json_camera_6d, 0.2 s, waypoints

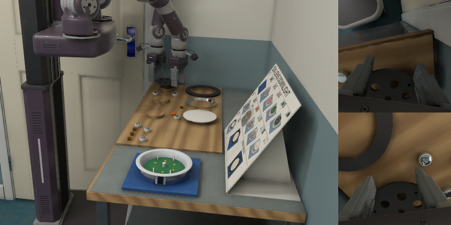R 42 -143 1754, -2 93 35, -48 30 -82, 64. L -65 -169 1808, -5 93 37, 49 -30 82, 64. Base. Camera 553, 4 -93 -36
{"right": {"position": [0.042, -0.143, 1.754], "rotation": [0.878, 0.184, -0.442, -0.479, 0.303, -0.824], "gripper": 0.064}, "left": {"position": [-0.065, -0.169, 1.808], "rotation": [-0.871, -0.224, 0.437, 0.488, -0.302, 0.819], "gripper": 0.064}, "base": [0.000, 0.000, 0.000]}

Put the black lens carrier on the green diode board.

{"right": {"position": [0.038, -0.154, 1.753], "rotation": [0.873, 0.204, -0.442, -0.486, 0.304, -0.819], "gripper": 0.063}, "left": {"position": [-0.058, -0.178, 1.804], "rotation": [-0.870, -0.204, 0.449, 0.493, -0.303, 0.816], "gripper": 0.063}, "base": [0.000, 0.000, 0.000]}
